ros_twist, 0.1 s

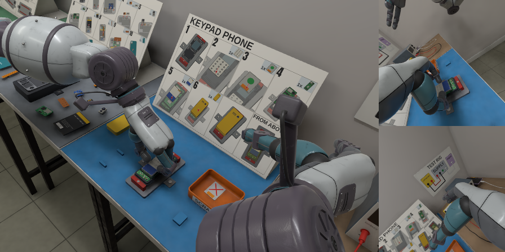R 663 -257 294, 66 60 -45, 63 -77 -11, 119, tips 21 -14 152, 30 130 154, 6 130 155. L 631 9 36, 6 -9 -99, -2 100 -9, 15, tips 24 -33 134, 26 -81 136, 9 -56 79. Camera 321 -302 586, 59 43 -68, 65 -75 9

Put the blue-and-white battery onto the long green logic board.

right_twist: {linear: {x: 0.001, y: -0.001, z: 0.000}, angular: {x: 0.00, y: 0.00, z: 0.00}}
right_gripper: {position: 0.119}
right_thumb: {thumb_x: 0.000, thumb_y: 0.000, thumb_z: 0.000}
right_index: {index_x: 0.000, index_y: 0.000, index_z: 0.000}
right_middle: {middle_x: 0.000, middle_y: 0.000, middle_z: 0.000}
left_twist: {linear: {x: -0.009, y: 0.000, z: 0.003}, angular: {x: 0.01, y: 0.12, z: 0.00}}
left_gripper: {position: 0.000}
left_thumb: {thumb_x: 0.000, thumb_y: 0.000, thumb_z: 0.000}
left_index: {index_x: 0.000, index_y: 0.000, index_z: 0.000}
left_middle: {middle_x: 0.000, middle_y: 0.000, middle_z: 0.000}
